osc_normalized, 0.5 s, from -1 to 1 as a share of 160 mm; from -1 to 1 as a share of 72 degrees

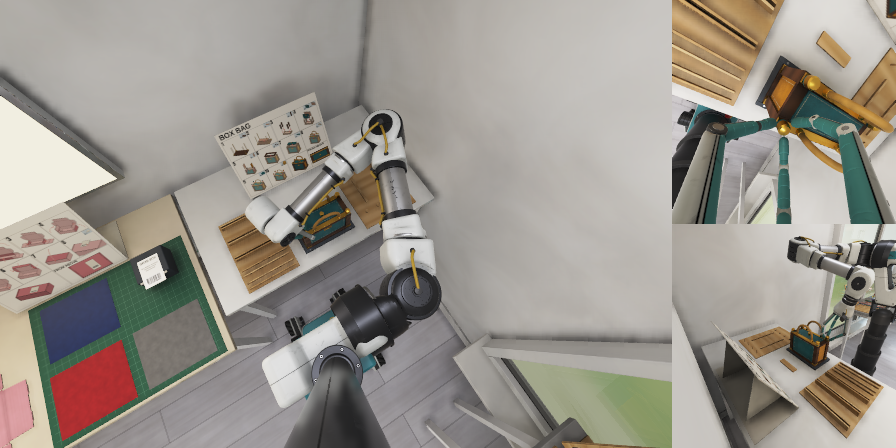R 382 -106 149, 0 -31 -95, 1 -95 31, 26, tips 0 -19 200, 17 9 200, -17 10 199. Base. Camera 31 -34 1125, 31 -18 -93, -50 -87 0

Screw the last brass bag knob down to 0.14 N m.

[0.005, -0.001, -0.003, 0.000, 0.000, 0.000, 0.99, 0.000, 0.055, -0.013, -0.069, -0.037, -0.017, 0.059, -0.032, -0.015, 0.000, 0.000, 0.000]
